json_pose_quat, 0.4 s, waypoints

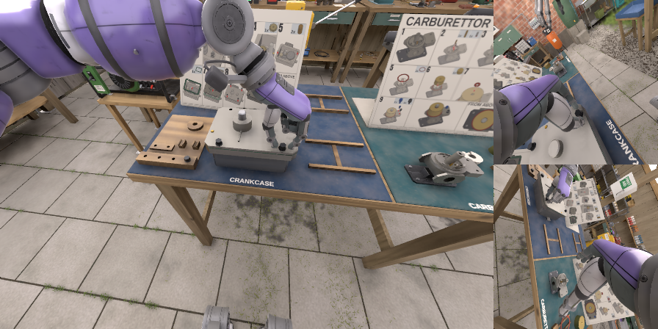R 348 -385 242, 27 -32 -91, 76 65 0, 96, tips 15 -12 123, 21 106 124, 4 106 125, -13 107 122. L 456 -34 105, -1 -4 -100, 4 100 -4, 10, tips 15 -30 124, 15 -65 125, 6 -44 69, -10 -40 63. Base. Camera 186 10 355, 63 8 -77, 13 -99 0
{"right": {"position": [0.348, -0.385, 0.242], "rotation": [0.196, 0.411, 0.886, -0.090], "gripper": 0.096, "thumb": [0.015, -0.012, 0.123], "index": [0.021, 0.106, 0.124], "middle": [0.004, 0.106, 0.125], "ring": [-0.013, 0.107, 0.122]}, "left": {"position": [0.456, -0.034, 0.105], "rotation": [0.002, -0.021, -1.000, 0.020], "gripper": 0.010, "thumb": [0.015, -0.030, 0.124], "index": [0.015, -0.065, 0.125], "middle": [0.006, -0.044, 0.069], "ring": [-0.010, -0.040, 0.063]}, "base": [0.000, 0.000, 0.000]}

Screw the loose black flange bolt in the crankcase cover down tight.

{"right": {"position": [0.348, -0.386, 0.242], "rotation": [0.197, 0.411, 0.885, -0.091]}, "left": {"position": [0.455, -0.034, 0.106], "rotation": [-0.006, 0.279, -0.960, 0.021], "middle": [0.006, -0.044, 0.073], "ring": [-0.010, -0.040, 0.065]}}
